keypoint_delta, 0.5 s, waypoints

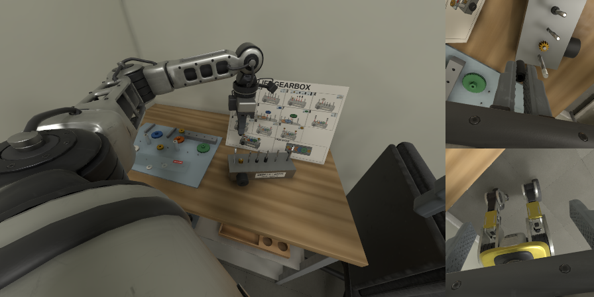R 254 144 30, 0 100 0, 71 0 -71, 110. L 62 295 415, -1 100 0, 5 0 -100, 10. Base. Head 45 43. Camera 468, 0 68 73, 100 0 0

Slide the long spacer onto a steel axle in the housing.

L631511463500499511501499490 B500500500 E499500
